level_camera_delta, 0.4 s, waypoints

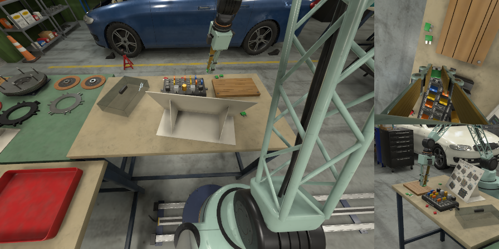R 152 455 778, -6 98 18, 18 19 -97, 28. Camera 583, 0 82 58, 100 0 0

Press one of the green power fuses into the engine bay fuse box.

R457517496480510528495
